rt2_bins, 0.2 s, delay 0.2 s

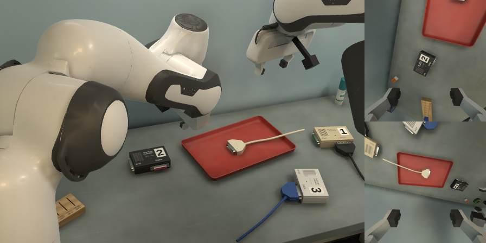R 543 -300 289, 8 14 -99, -30 95 11, 80. L 569 -46 193, 27 2 -96, -91 -31 -26, 80. Camera -302 307 855, 74 -32 -59, -38 -93 3

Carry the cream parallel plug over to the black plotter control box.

0 128 128 128 128 128 128 0 125 118 119 115 138 126 0
